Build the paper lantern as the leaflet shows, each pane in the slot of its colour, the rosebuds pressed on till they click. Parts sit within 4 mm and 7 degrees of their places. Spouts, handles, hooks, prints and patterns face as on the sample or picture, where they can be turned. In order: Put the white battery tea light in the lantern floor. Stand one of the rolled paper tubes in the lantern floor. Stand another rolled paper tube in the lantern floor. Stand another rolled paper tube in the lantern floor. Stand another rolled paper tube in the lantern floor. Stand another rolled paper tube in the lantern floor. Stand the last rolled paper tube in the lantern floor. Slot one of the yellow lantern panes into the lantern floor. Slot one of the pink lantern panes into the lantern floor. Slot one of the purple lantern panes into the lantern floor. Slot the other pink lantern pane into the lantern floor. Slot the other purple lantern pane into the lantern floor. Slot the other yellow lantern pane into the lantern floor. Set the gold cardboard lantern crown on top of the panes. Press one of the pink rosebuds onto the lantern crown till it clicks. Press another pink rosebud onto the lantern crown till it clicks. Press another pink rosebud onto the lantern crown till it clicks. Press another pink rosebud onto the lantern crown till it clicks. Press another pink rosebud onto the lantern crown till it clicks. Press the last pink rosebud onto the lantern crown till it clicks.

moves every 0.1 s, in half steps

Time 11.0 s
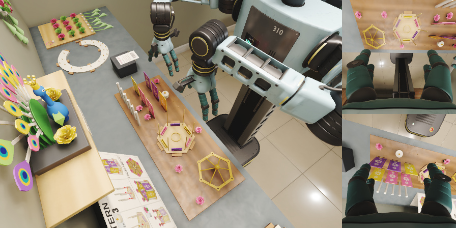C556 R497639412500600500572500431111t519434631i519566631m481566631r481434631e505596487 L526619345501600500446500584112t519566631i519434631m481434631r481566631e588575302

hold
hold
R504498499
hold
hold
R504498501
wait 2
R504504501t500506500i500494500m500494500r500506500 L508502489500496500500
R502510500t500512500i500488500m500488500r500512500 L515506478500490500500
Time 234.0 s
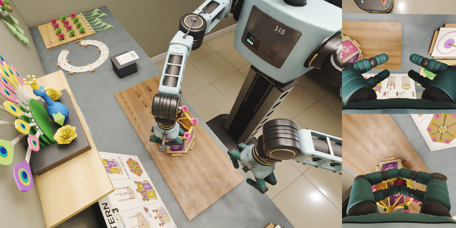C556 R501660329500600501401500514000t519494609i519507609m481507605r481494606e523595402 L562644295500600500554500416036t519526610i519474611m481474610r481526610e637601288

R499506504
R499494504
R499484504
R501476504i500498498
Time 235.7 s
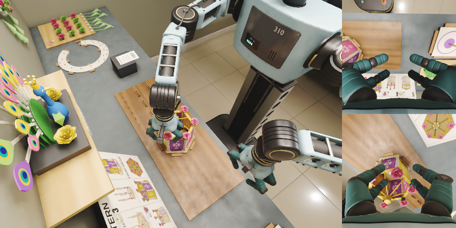C556 R499653334500600500401500514059t519462628i519538628m481538629r481463629e514591409 L562644295500600500554500416036t519526610i519474611m481474610r481526610e637601288

R459480611r500494501
R458480619i500501500
R457482621r500499500
R457482621e461482611
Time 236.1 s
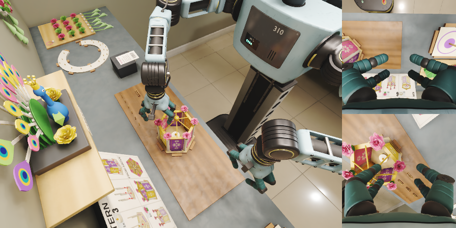C556 R492650353500600500401500514070t519457629i519543629m481543629r481457629e502587429 L562644295500600500554500416036t519526610i519474611m481474610r481526610e637601288

R455484621e471482609
R455484621
R455484621
R455482621
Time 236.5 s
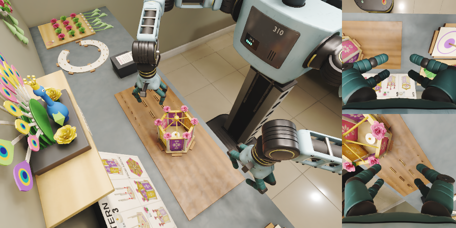C556 R484647373500600500401500514069t519457629i519543629m481543629r481457629e498584449 L562644295500600500554500416036t519526610i519474611m481474610r481526610e637601288

R456484617500500500500
R459484611
R465488594
R475490571
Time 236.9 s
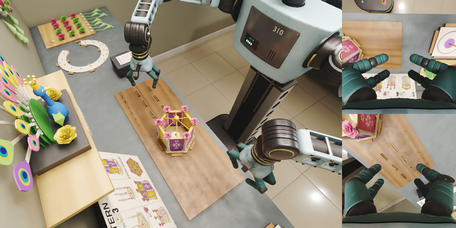C556 R476645392500600499401500514069t519457629i519543629m481543629r481457629e499584467 L562644295500600500554500416036t519526610i519474611m481474610r481526610e637601288

R485494542
R493496521
hold
hold
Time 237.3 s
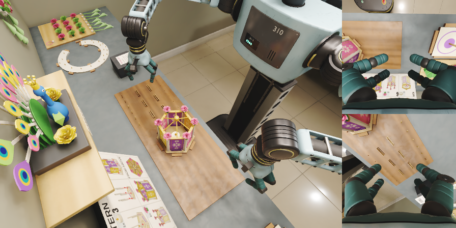C556 R474644398500600500401500514069t519457629i519543629m481543629r481457629e499584471 L562644295500600500554500416036t519526610i519474611m481474610r481526610e637601288

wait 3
R502500498
hold
R502500498
hold
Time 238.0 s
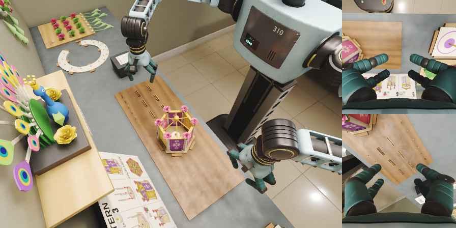C556 R474644397500600500401500514069t519457629i519543629m481543629r481457629e499584470 L562644295500600500554500416036t519526610i519474611m481474610r481526610e637601288

hold
hold
hold
hold
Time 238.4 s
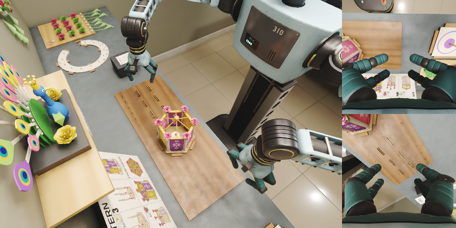C556 R474644397500600500401500514069t519457629i519543629m481543629r481457629e499584470 L562644295500600500554500416036t519526610i519474611m481474610r481526610e637601288

hold
hold
hold
hold
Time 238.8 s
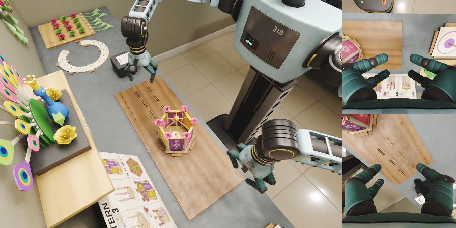C556 R474644397500600500401500514069t519457629i519543629m481543629r481457629e499584470 L562644295500600500554500416036t519526610i519474611m481474610r481526610e637601288

done
